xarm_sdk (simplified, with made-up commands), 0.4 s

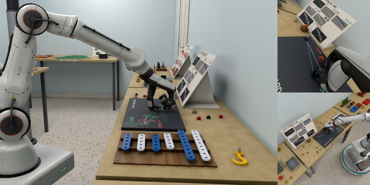R 450 496 11, 4 4 -100, 68 73 6, 8, tips 24 46 155, 25 88 157, 9 62 105, -14 57 94, -30 56 84. Base. Camera 817 -594 372, -40 89 -24, 91 41 1
arm.set_servo_cartesian([449.9, 495.6, 10.8, 176.8, 0.1, 136.9])
arm.set_gripper_position(50)
arm.move_thumb(24.3, 45.7, 154.8)
arm.move_index(24.8, 88.4, 157.0)
arm.move_middle(8.7, 61.5, 105.0)
arm.move_ring(-14.2, 56.9, 94.1)
arm.move_little(-30.3, 55.6, 84.4)
base.move(0.0, 0.0, 0.0)

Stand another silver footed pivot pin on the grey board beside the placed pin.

arm.set_servo_cartesian([455.7, 498.3, 27.8, 176.8, 0.1, 136.8])
arm.move_thumb(24.2, 45.2, 155.0)
arm.move_index(24.5, 87.3, 156.9)
arm.move_middle(8.3, 61.6, 104.9)
arm.move_ring(-14.3, 56.5, 93.4)
arm.move_little(-30.5, 55.4, 84.6)
base.move(0.2, 0.1, 0.0)
